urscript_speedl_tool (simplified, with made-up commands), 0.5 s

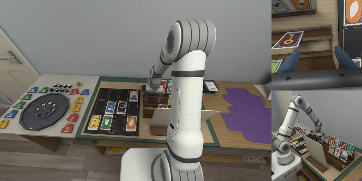R 120 640 482, -2 98 -19, -100 -1 6, 79. Base. Head 0 48. Camera 804, 0 74 67, 100 0 0

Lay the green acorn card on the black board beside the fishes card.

speedl(in_tool([-0.088, -0.238, -0.069, -0.02, -0.69, 0.00]), a=5)
rq_move(72)
set_base([0.000, 0.000, 0.000])
set_head([0.00, 0.00])
